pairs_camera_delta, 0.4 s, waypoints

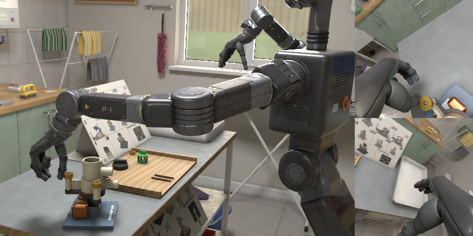R 228 -215 1675, -4 97 23, -79 -17 59, 96, tips 15 -12 123, 21 106 124, 4 106 125, -13 107 122, -28 104 102. L -331 153 1099, 11 97 24, 97 -4 -25, 26, tips 12 -29 123, 24 -71 125, 6 -70 125, -10 -41 66, -22 -40 59. Base. Camera 539, 4 -97 -23

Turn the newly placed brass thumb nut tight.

R: position x=+1 y=+0 z=+0 rotation rx=-0.1 ry=+0.0 rz=+0.1 | L: position x=-2 y=-6 z=+22 grip=+4 thumb thumb_x=+5 thumb_y=+5 thumb_z=+1 index index_x=+0 index_y=+0 index_z=+0 middle middle_x=+0 middle_y=+0 middle_z=+0 ring ring_x=+0 ring_y=+0 ring_z=-1 little little_x=+1 little_y=+0 little_z=-1 | base forward=+0 left=+0 turn_left=+0.0
